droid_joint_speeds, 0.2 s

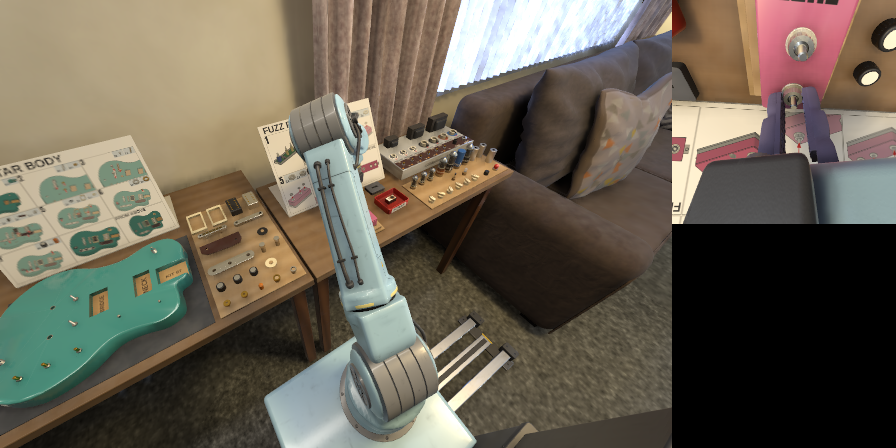R joints 8 46 -32 90 12 62 96, 563 -263 868, 0 1 -100, -30 95 1, 15. Torso joints 461. Camera 7 142 1448, 58 -37 -73, -54 -84 0

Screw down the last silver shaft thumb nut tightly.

[-0.09, 0.03, -0.15, 0.01, 0.11, 0.06, 0.42, 0.58, 0.000]
